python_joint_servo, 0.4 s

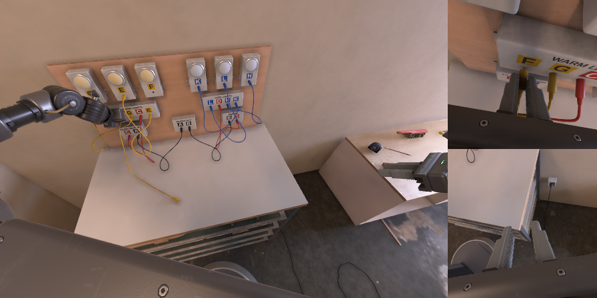R joints 76 82 -72 119 -54 8 81, 485 -389 334, 44 48 -76, 74 -67 1, 25. L joints 75 71 -86 87 -45 -28 120, 608 614 236, 59 27 -76, 42 -91 0, 12. Torso joints 875. Base. Head 12 50. Camera 122 15 746, 63 14 -77, 21 -98 0
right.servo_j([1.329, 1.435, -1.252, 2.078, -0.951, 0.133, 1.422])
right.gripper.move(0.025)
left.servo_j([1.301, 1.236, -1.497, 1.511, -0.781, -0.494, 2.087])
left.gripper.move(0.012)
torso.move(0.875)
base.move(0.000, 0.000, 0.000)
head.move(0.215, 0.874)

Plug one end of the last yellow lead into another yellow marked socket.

right.servo_j([1.330, 1.425, -1.252, 2.072, -0.956, 0.130, 1.423])
left.servo_j([1.300, 1.204, -1.495, 1.438, -0.760, -0.470, 2.052])
left.gripper.move(0.000)
